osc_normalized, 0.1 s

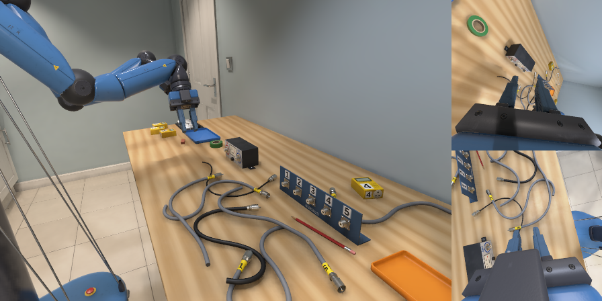R 581 -89 1038, 4 -50 -86, -100 -7 0, 27. L 621 134 1106, 63 -43 -65, 34 -61 72, 36. Base. Camera 460 -950 1262, 25 91 -34, 96 -29 -5

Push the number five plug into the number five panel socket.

[0.000, 0.000, 0.000, 0.000, 0.000, 0.000, 0.42, 0.000, 0.000, 0.000, 0.000, 0.000, 0.000, 0.23, 0.049, -0.075, -0.012]
